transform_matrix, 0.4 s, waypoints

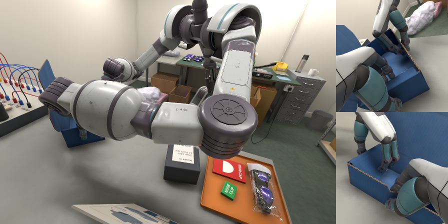R 609 -39 49, -2 26 -96, 99 11 1, 0, tips 22 48 153, 27 66 154, 5 63 153. L 692 69 58, 1 -2 -100, 5 100 -2, 51, tips 21 -23 153, 30 -93 155, 5 -94 155. Base. Camera 668 677 491, -46 -72 -51, -87 49 9
right matrix: -0.109 0.994 -0.021 0.609 0.958 0.110 0.265 -0.039 0.265 0.009 -0.964 0.049; gripper: 0.000; thumb: 0.022 0.048 0.153; index: 0.027 0.066 0.154; middle: 0.005 0.063 0.153
left matrix: -0.999 0.048 0.005 0.692 0.048 0.999 -0.023 0.069 -0.007 -0.023 -1.000 0.058; gripper: 0.051; thumb: 0.021 -0.023 0.153; index: 0.030 -0.093 0.155; middle: 0.005 -0.094 0.155
base: 0.000 0.000 0.000

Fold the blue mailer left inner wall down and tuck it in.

right matrix: -0.109 0.994 -0.023 0.609 0.958 0.111 0.263 -0.039 0.264 0.007 -0.965 0.049; thumb: 0.022 0.058 0.150; index: 0.028 0.059 0.152; middle: 0.005 0.060 0.152
left matrix: -0.999 0.048 0.005 0.692 0.048 0.999 -0.023 0.070 -0.006 -0.023 -1.000 0.057; gripper: 0.046; thumb: 0.021 -0.028 0.153; index: 0.030 -0.092 0.155; middle: 0.006 -0.093 0.155
